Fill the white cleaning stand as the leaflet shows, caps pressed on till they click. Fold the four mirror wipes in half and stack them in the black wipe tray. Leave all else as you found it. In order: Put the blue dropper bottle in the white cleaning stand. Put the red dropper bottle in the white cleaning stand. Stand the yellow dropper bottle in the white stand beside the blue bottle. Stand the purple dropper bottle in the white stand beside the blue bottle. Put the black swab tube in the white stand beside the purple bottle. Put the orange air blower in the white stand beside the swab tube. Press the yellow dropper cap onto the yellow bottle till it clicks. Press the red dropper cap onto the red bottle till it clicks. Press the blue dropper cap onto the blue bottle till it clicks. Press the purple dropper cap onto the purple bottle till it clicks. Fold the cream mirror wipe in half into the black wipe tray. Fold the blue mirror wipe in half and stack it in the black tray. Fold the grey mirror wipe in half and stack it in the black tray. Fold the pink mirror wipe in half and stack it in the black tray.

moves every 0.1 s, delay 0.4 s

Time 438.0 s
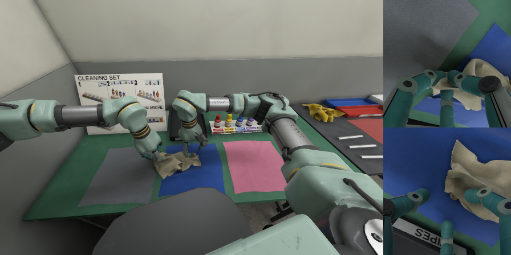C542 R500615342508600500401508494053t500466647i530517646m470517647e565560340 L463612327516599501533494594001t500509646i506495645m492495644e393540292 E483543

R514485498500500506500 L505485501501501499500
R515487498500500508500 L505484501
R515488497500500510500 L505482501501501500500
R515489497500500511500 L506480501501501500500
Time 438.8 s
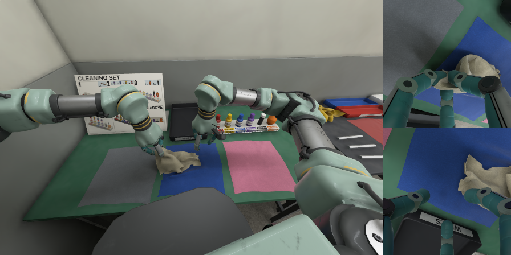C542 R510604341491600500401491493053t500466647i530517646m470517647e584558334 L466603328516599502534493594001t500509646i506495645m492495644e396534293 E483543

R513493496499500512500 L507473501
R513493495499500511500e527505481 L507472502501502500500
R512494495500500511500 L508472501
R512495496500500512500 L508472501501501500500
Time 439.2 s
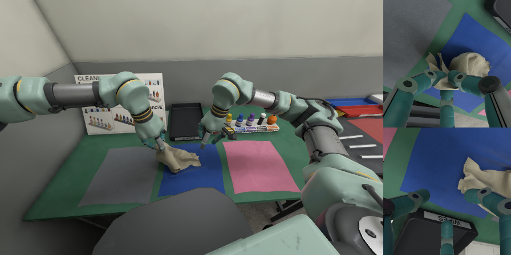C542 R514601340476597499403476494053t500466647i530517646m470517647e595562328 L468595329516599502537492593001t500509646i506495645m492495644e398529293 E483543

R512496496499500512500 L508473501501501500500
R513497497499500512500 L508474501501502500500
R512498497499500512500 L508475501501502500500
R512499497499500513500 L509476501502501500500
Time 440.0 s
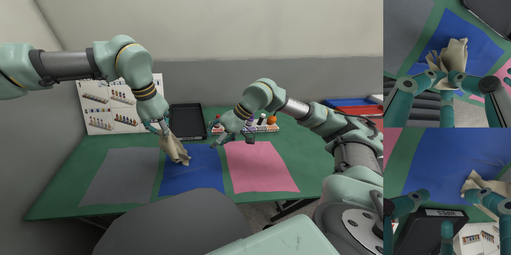C543 R526601337449586496414449494053t500466647i530517646m470517647e618568312 L477579330516599504539490591001t500509646i506495645m492495644e407520291 E483543

R511500497499500514500 L510477500502500499500
R511500497499500514500 L511477500502501499500
R511500498500500514500 L512477500502501499500
R510501498500500514500 L512477501
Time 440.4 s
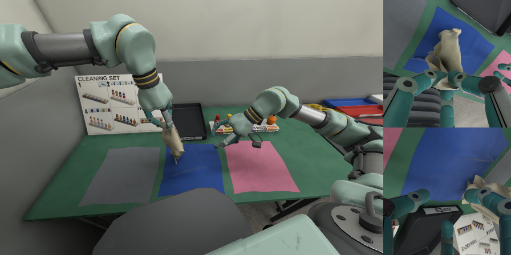C543 R529601337435576495424435495053t500466647i530517646m470517647e626568302 L481571331517598506540488591001t500509646i506495645m492495644e411515291 E483543

R510501498499500514500 L512478501501501499500
R510501498499500514500 L512478501502501499500
R509501498499500513500 L511480500
R507501498500501511500 L510483500
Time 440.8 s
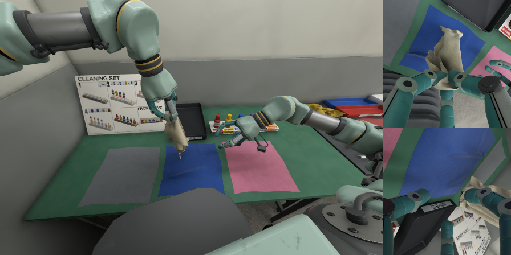C543 R533601336423563494437423495053t500466647i530517646m470517647e631565293 L485563332518598508540486590001t500509646i506495645m492495644e415511290 E483543

R505501498500501508500 L508487500501500499500
R504501499500500506500 L505490499
L502494499
hold
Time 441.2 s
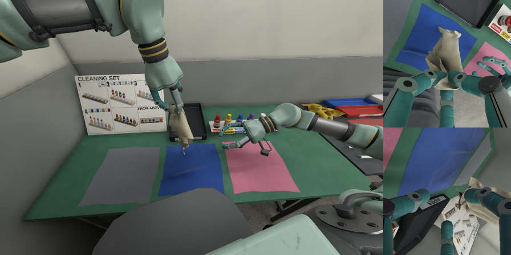C543 R536602336414550494450413496053t500466647i530517646m470517647e634562288 L489556332519598509541484590001t500509646i506495645m492495644e419507290 E483543

hold
hold
hold
hold
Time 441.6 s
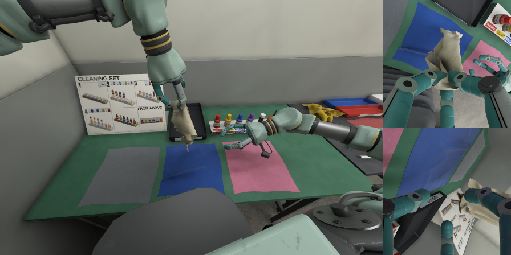C543 R537602336411545494455411496053t500466647i530517646m470517647e635561287 L491554333520598510541483590001t500509646i506495645m492495644e420506290 E483543

hold
hold
hold
R499498498 L499499498
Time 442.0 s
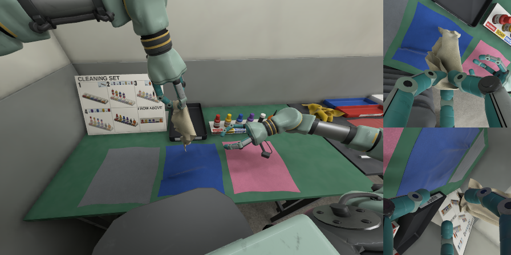C543 R537602336411545494455411496053t500466647i530517646m470517647e635561287 L491554333520598510541483590001t500509646i506495645m492495644e420506290 E483543

hold
R499498498
hold
hold
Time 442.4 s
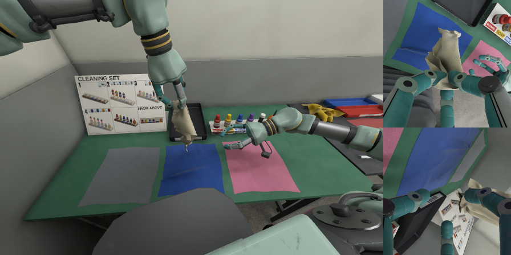C543 R537602336411545494455411496053t500466647i530517646m470517647e635561287 L491554333520598510541483590001t500509646i506495645m492495644e420506290 E483543

hold
hold
hold
hold
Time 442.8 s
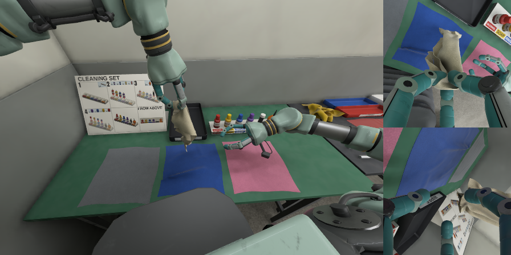C543 R537602336411545494455411496053t500466647i530517646m470517647e635561287 L491554333520598510541483590001t500509646i506495645m492495644e420506290 E483543

hold
hold
hold
hold
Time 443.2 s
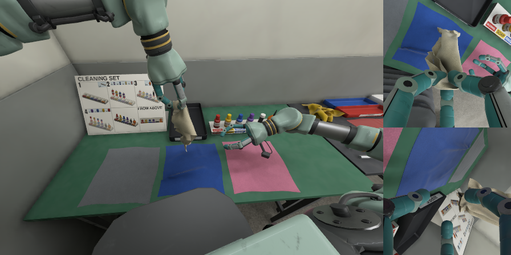C543 R537602336411545494455411496053t500466647i530517646m470517647e635561287 L491554333520598510541483590001t500509646i506495645m492495644e420506290 E483543

hold
hold
hold
hold
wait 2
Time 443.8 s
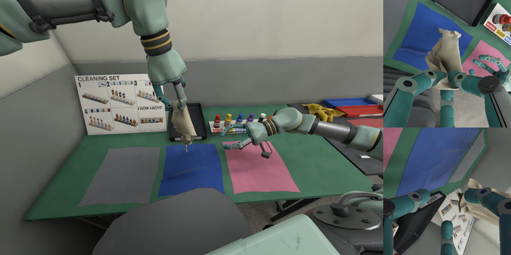C543 R537602336411545494455411496053t500466647i530517646m470517647e635561287 L491554333520598510541483590001t500509646i506495645m492495644e420506290 E483543

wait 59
R498497497
R497495496500500501500
R495492494
R494491492500500501500
R493489490500500501500
R492488490500500502500
R492487489500500502500
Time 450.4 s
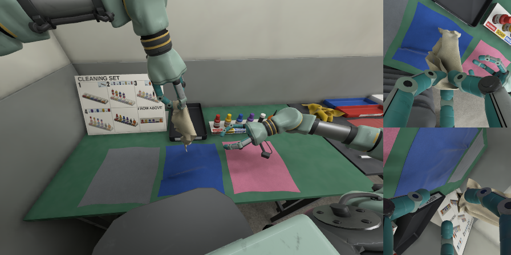C543 R536601335411545494455411497053t500466647i530517646m470517647e635561287 L491554333520598510541483590001t500509646i506495645m492495644e420506290 E483543

R492487489500500502500
R493488490500500502500
R493489491
R495491494
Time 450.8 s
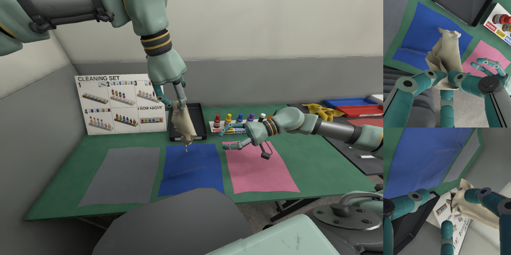C543 R534597332410543494457410497053t500466647i530517646m470517647e635559286 L491554333520598510541483590001t500509646i506495645m492495644e420506290 E483543

R496494495500500501500
hold
hold
hold
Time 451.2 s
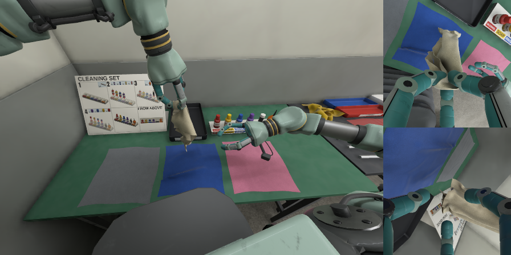C543 R531594329409542494459409497053t500466647i530517646m470517647e636558285 L491554333520598510541483590001t500509646i506495645m492495644e420506290 E483543

R499498499
hold
hold
hold
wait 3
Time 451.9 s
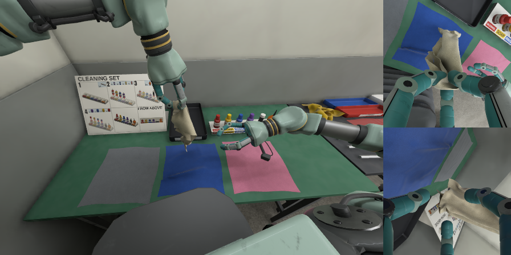C543 R531593329409541494459409497053t500466647i530517646m470517647e636558285 L491554333520598510541483590001t500509646i506495645m492495644e420506290 E483543

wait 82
L499498498500502500500
L499498499501505501500
L498499499502508501500
L498499500502510501500
L498499500502512501500
L499498500503514501500
L499499500503515501500
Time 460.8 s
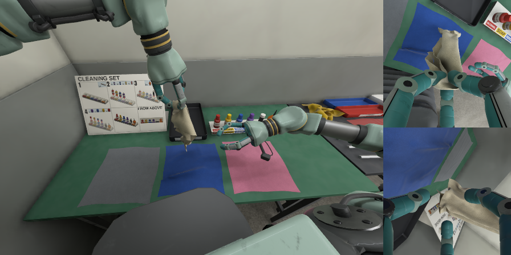C543 R531593329409541494459409497053t500466647i530517646m470517647e636558285 L491554333519598509546483587001t500509646i506495645m492495644e420506290 E483543

L499499500503515501500
L498499500503514501500
L498499500503514501500
L498498500503514501500
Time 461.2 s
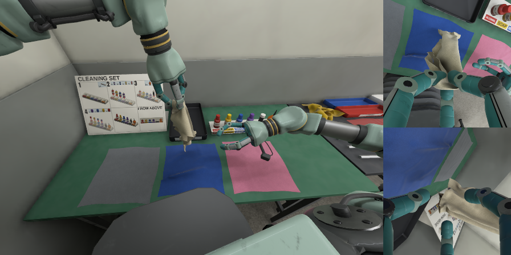C543 R531593329409541494459409497053t500466647i530517646m470517647e636558285 L491554333519598509559481578001t500509646i506495645m492495644e420506290 E483543

L498498500503515502500
L499498500503515502500
L499499500503515501500
L499499500503514501500
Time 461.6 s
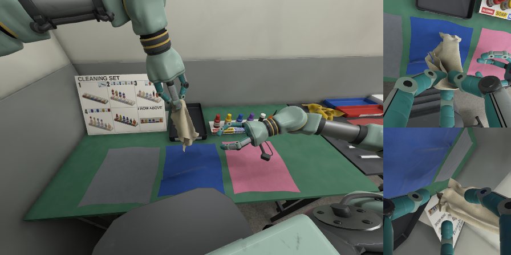C543 R531593329409541494459409497053t500466647i530517646m470517647e636558285 L490554334520598509572479566001t500509646i506495645m492495644e420507290 E483543

L498499500503514501500
L498498500503514501500
L498498500503515501500
L498499500503515501500
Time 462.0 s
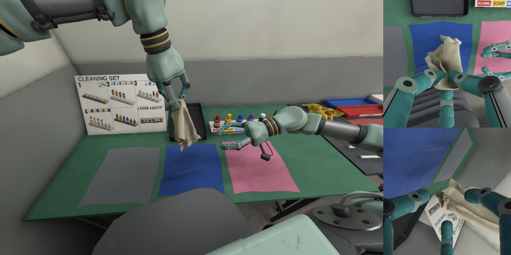C543 R531593329409541494459409497053t500466647i530517646m470517647e636558285 L490554334520598509583479551001t500509646i506495645m492495644e421507290 E483543

L498499500503515502500
L499499500503515502500
L499498500503514501500
L499498500503514501500
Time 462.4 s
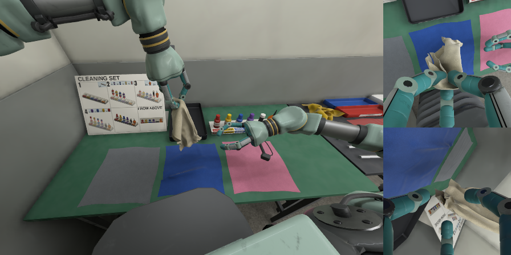C543 R531593329409541494459409497053t500466647i530517646m470517647e636558285 L490553335520598509591478534001t500509646i506495645m492495644e420507290 E483543

L498499500503514501500
L498499500503513501500
L499499500503512501500
L499499500502509501500
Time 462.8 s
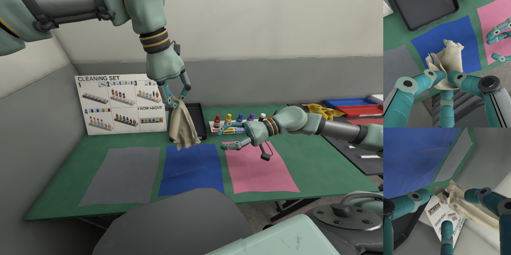C543 R531593329409541494459409497053t500466647i530517646m470517647e636558285 L489553335519598509596479517001t500509646i507495645m492495644e421507290 E483543

L499499499501506501500
L499499499501503500500
L499498498
hold
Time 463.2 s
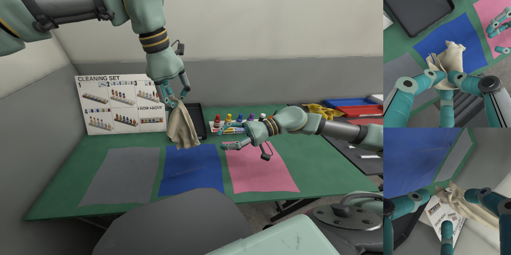C543 R531593329409541494459409497053t500466647i530517646m470517647e636558285 L489553336519598509598480501001t500509646i507495645m492495644e421507290 E483543

hold
hold
hold
hold
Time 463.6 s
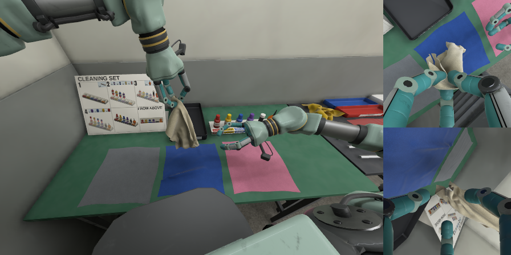C543 R531593329409541494459409497053t500466647i530517646m470517647e636558285 L489553336520598509598480498001t500509646i507495645m492495644e420507290 E483543

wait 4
R497499499t500492500i507504500m493504500
R494500500t500490500i508505500m492505500
R489501501i507504500
R486501502
R483501503
R481502503
R480502504
